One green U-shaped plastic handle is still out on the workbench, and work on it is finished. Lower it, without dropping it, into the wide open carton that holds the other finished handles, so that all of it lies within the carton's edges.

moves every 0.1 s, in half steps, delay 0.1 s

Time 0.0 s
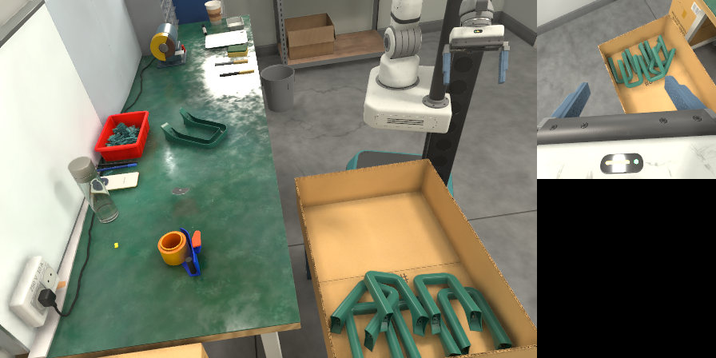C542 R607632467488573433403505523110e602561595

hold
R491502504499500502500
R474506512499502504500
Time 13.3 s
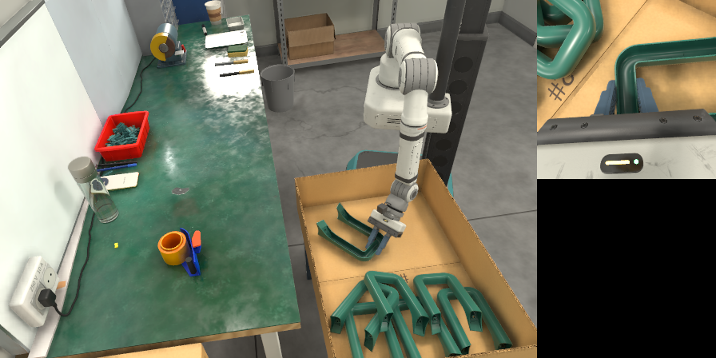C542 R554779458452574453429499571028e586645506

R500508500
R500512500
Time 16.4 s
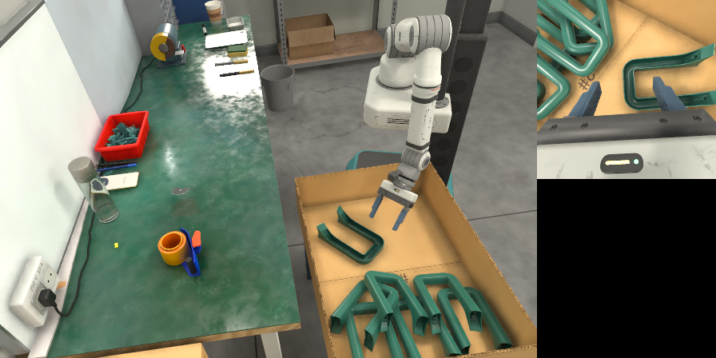C542 R563750466452573452429500571080e593616514

R521442520
R513464514
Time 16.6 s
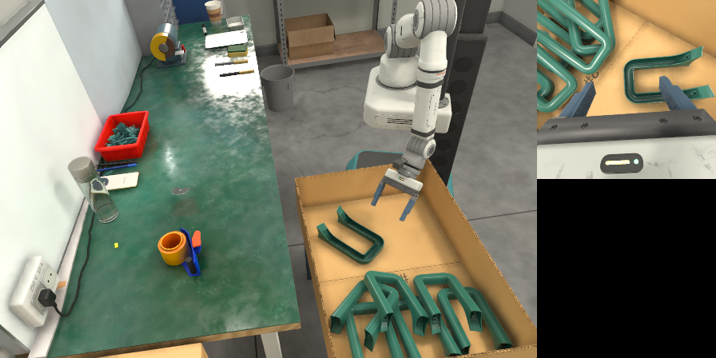C542 R566742469452574452429499571098e596608519

R505482505
hold
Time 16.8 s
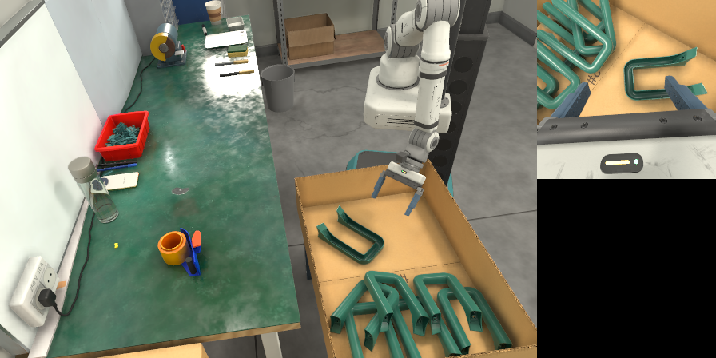C542 R567738470452574452429499571110e597604521

R500500500
hold
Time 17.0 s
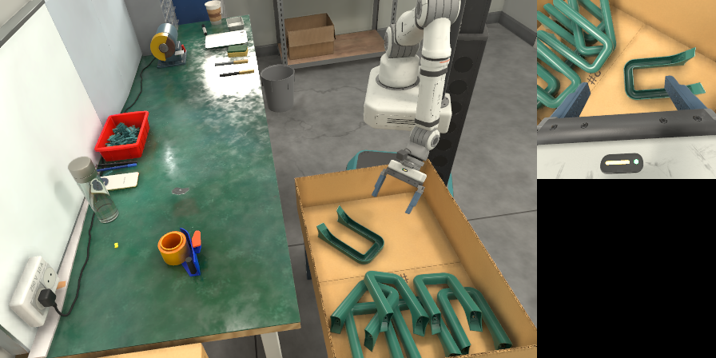C542 R568737471452574453429499571110e597603522

hold
hold
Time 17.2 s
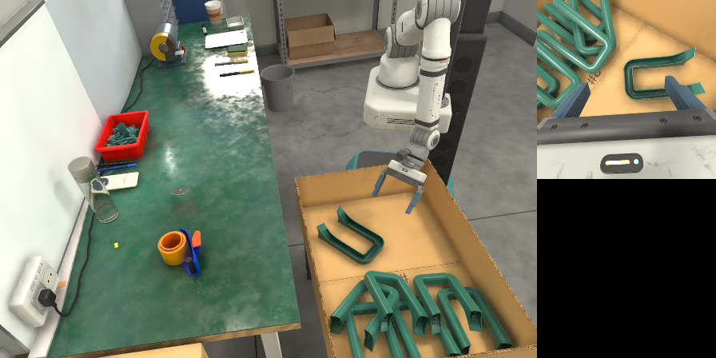C542 R568737471452574453429499571110e597603522

hold
hold
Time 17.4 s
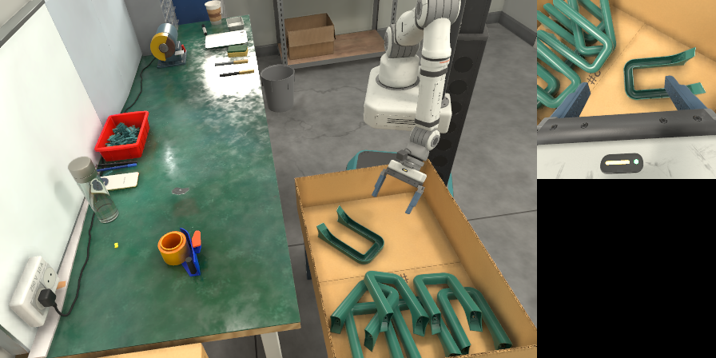C542 R568737471452574453429499571110e597603522

hold
hold
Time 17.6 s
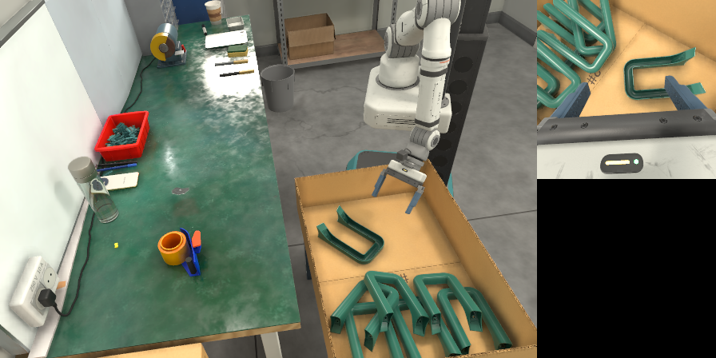C542 R568737471452574453429499571110e597603522

hold
hold
hold
hold
R500500500
done
